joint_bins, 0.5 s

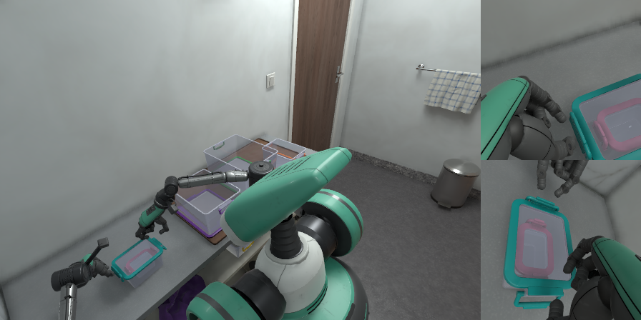R joints 101 12 -88 68 100 -55 -14, 586 110 104, -2 2 -100, 38 93 1, 22, tips 17 21 106, 17 73 107, 6 44 74, -10 40 66, -22 39 60. L joints 52 72 -34 105 78 -59 38, 568 296 114, 3 -41 -91, -100 -7 0, 10, tips 14 -28 124, 15 -64 125, 6 -44 74, -10 -40 66, -21 -39 60. Torso joints 193. Base. Camera -157 349 866, 61 -59 -54, -72 -69 -6

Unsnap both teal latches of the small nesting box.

125 122 134 117 135 120 102 61 128 128 128 128 128 128 128 128 128 128 128 128 128 128 128 126 129 129 126 132 130 126 29 128 128 128 128 128 128 128 128 128 128 128 128 128 128 128 128 128 128 128
